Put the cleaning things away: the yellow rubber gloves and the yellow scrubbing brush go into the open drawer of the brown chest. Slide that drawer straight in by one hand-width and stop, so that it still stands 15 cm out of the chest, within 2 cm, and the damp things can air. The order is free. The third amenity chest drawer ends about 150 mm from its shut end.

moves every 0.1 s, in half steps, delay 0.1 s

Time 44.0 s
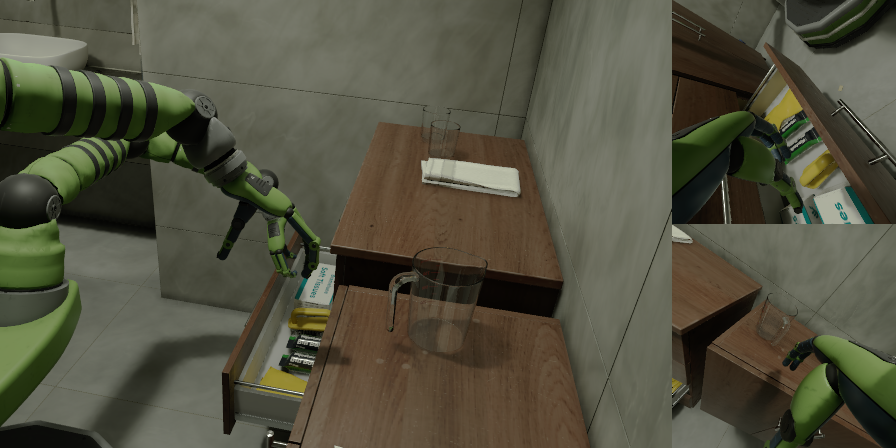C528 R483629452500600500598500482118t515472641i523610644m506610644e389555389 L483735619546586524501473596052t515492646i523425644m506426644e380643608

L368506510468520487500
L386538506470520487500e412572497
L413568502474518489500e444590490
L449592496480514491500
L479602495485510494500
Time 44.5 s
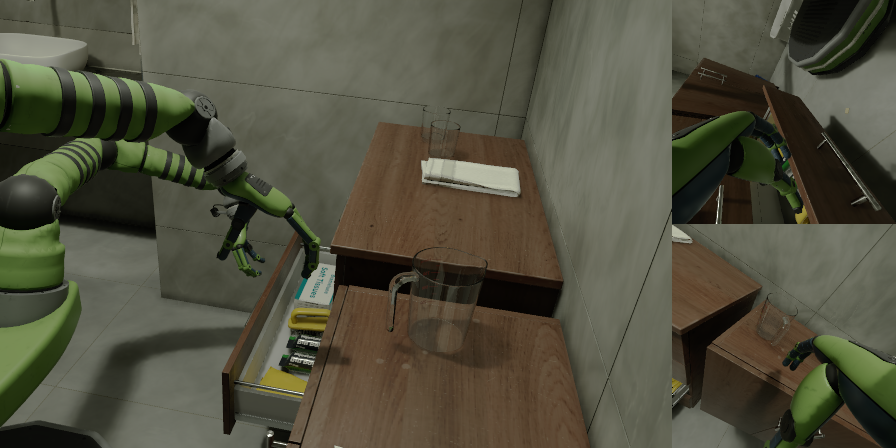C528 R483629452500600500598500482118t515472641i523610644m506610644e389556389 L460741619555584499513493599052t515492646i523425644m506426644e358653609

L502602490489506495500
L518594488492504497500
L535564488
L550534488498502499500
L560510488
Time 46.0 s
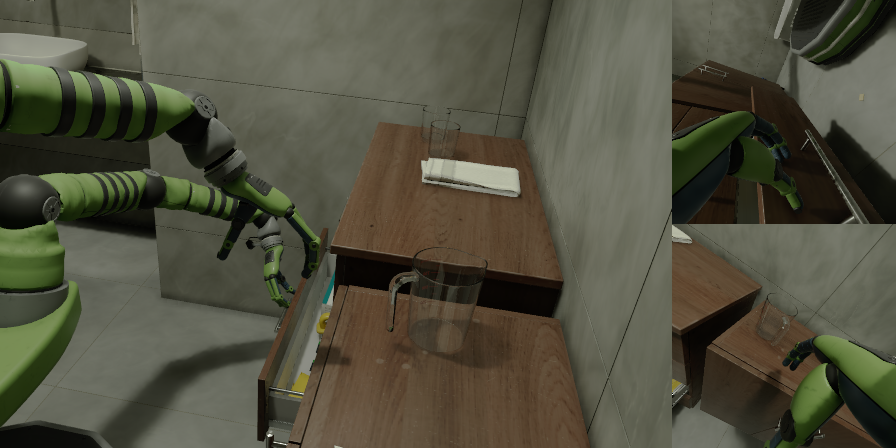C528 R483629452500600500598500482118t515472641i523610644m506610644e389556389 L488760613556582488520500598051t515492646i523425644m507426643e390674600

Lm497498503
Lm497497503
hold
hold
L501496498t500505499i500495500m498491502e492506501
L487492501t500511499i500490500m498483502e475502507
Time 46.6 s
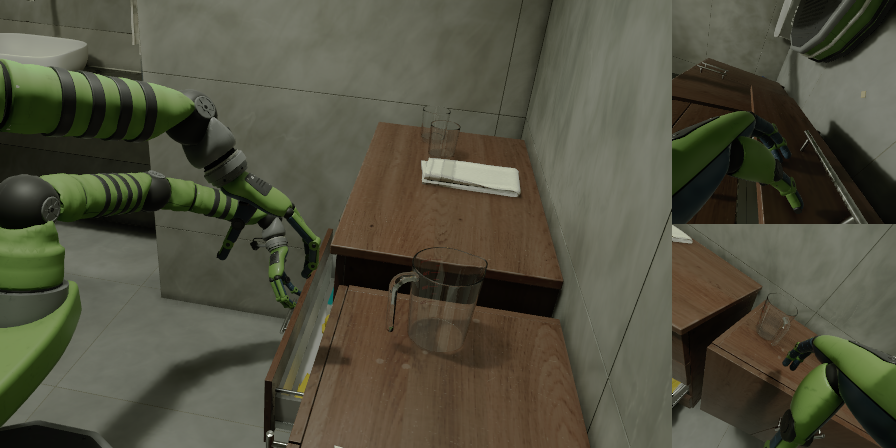C528 R483629452500600500598500482118t515472641i523610644m506610644e389556389 L490760612556582489519500598051t515492646i523425644m505427644e394674599

L461482504t500516498i500486500m497476501e445494520
L435468508t500516499i500484500m498472499
L416444515t500516499i500483500m501483498
L415422514t500515498i500483499m503490498
R498498499 L424412510t500516495i500486499m503494499
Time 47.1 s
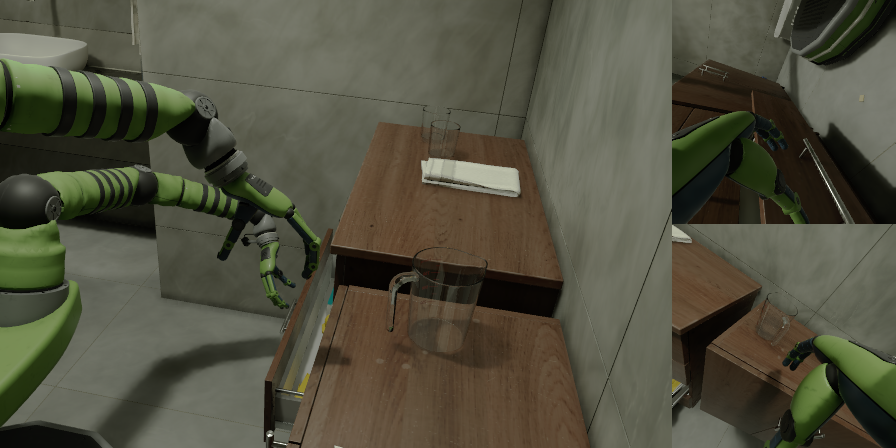C528 R483629452500600500598500482118t515472641i523610644m506610644e389555389 L482756614557582490518499598098t515512645i523404644m503395644e382671603

L435412508t500510497i500492500
L454430507t500506498
L468450504
L482472502
hold
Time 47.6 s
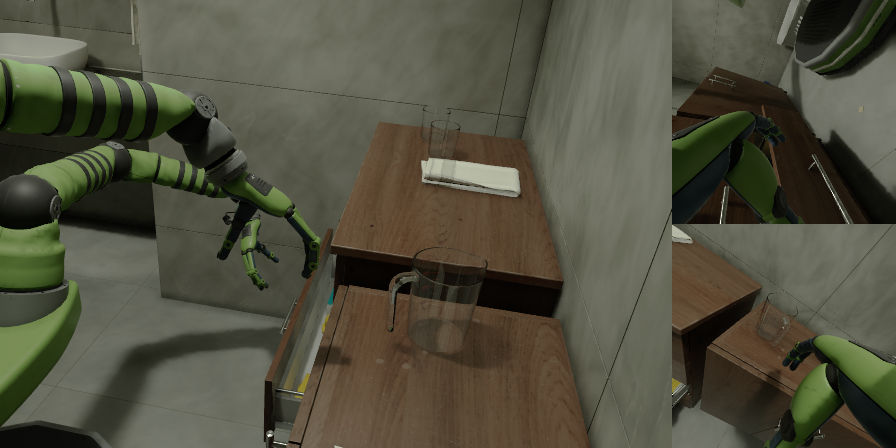C528 R483629452500600500598500482118t515472641i523610644m506610644e389555389 L470741616557582490518499598118t515528641i524390644m506389643e366660608

hold
hold
R496498499
hold
hold
hold
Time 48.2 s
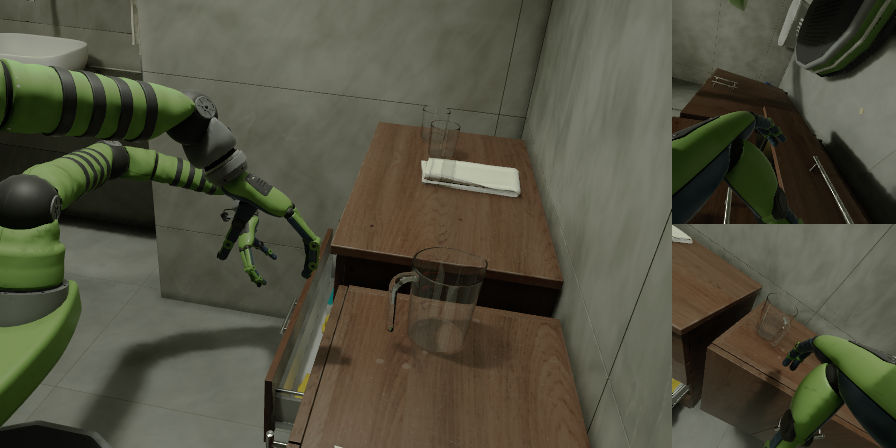C528 R483629452500600500598500482118t515472641i523610644m506610644e389555389 L469739616557582490518500598118t515528641i524390644m506389643e365659608

L500498500
hold
hold
hold
hold
hold
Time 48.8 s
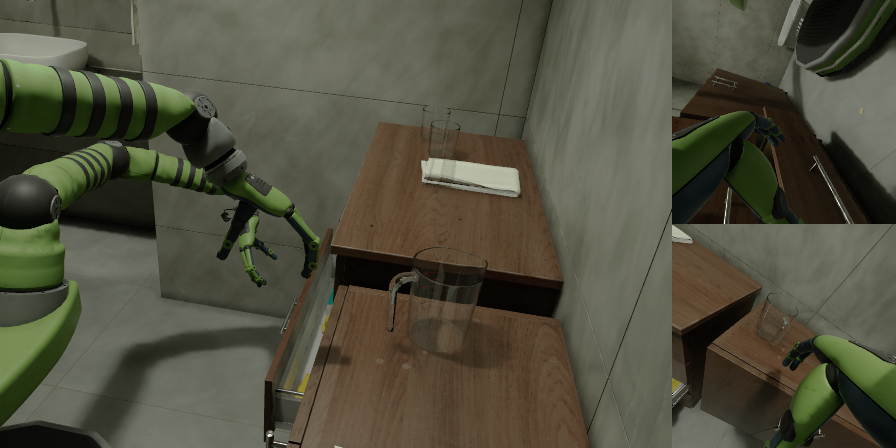C528 R483629452500600500598500482118t515472641i523610644m506610644e389555389 L469739616557582490518500598118t515528641i524390644m506389643e366659608

hold
hold
hold
hold
hold
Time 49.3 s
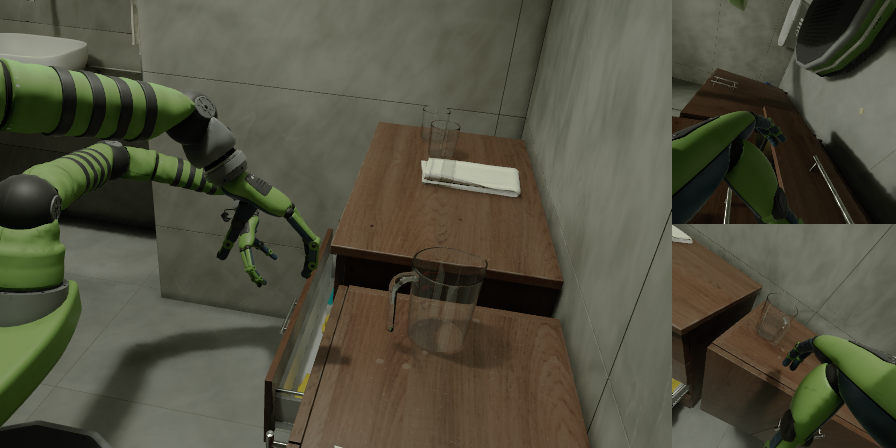C528 R483629452500600500598500482118t515472641i523610644m506610644e389555389 L469739616557582490518500598118t515528641i524390644m506389643e366659608

done
